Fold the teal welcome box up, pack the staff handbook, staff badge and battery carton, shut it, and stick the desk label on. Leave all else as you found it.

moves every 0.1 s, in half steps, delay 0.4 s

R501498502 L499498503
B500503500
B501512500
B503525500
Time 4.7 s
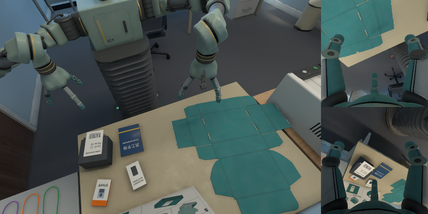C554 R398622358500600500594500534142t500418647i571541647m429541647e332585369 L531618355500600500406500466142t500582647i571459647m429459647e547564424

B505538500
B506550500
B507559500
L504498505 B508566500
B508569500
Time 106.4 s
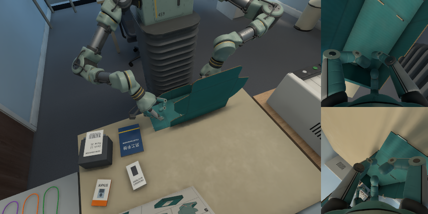C554 R492656349556579474487539591010t500499647i516509608m484510609e401620403 L544655386473595485404476517009t500500646i516491608m483490608e616592437

R531512460 L497566503
R535512467 L499546503
R541510484 L499530504
R545508502 L501522502
R548506517
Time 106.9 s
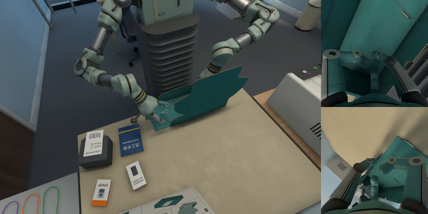C554 R494658344556579474487539591010t500499647i516509608m484510609e405621401 L544663386473595485404476516009t500500646i516491608m483490608e615598438

R545504527 L503514503t500501501
R526500544 L505514502502500499500
R503496564 Lt500502502
R492494583
R495494590 Lt500502503
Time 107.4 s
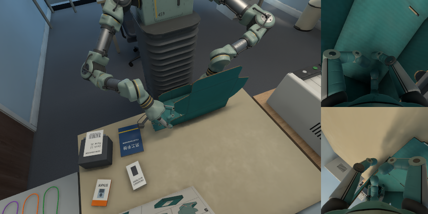C554 R502660340556579474487539591010t500499647i516509608m484510609e413623397 L543671386473595484404476516010t500499645i516491608m483490608e613603439

R514494590507508496500t500501499 Lt500503503
R532496586516520490500t500502499
R550496572531542481500 Lt500504503
R560498558548560473500t500503498 Lt500504503
R566498539559574467500 Lt500505503
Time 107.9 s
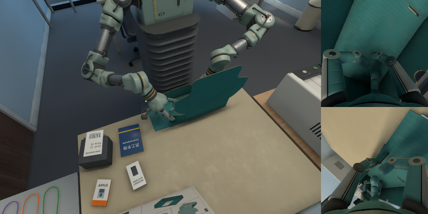C554 R504660352556579474487540591010t500498648i516509608m484510609e410625401 L543671386473595484404475516010t500498645i516491608m483490608e613603439

R570498525566580463500
R572500507567582462500t500502499 Lt500505503
R575500491566578465500t500501500e592550521 Lt500505503
R575502472552562472500e580520492
R571502459536540481500e562492466 Lt500505503
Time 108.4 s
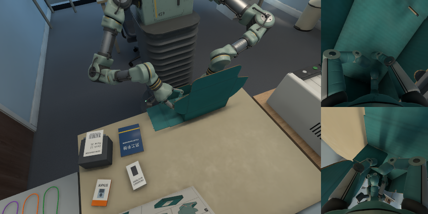C554 R512660365559577475516519597009t500500646i516509608m484510609e416634406 L543670386473595484404475516010t500498646i516491608m483490608e613602439

R550500462518522490500e540484463 Lt500505503
Rt500499501
R509498490
R498496501 Lt500505503
R479496518t500498501e472494503 Lt500506503
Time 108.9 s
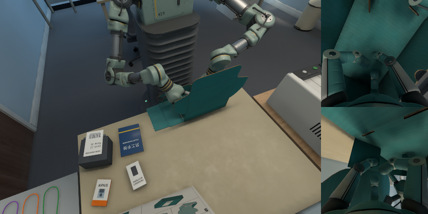C554 R525660365563574476557477579010t500501646i516509608m484510609e432642408 L544670386473595484404475516009t500499646i516491608m483490608e613602439

R455490536
R440470542t500498501
R436446537504500501500
R431428532527500505500
R423422535553504512500 Lt500505504
